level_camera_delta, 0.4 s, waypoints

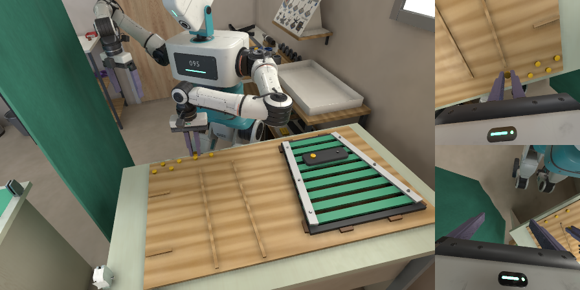R -428 459 953, 0 100 0, 87 0 -49, 128. L -150 625 718, -1 100 -1, -100 -1 -1, 18. Base. Camera 724, -6 64 77, 100 10 0

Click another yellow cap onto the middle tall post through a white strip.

R500500500500500500500 L640499457500500499482 B500500500
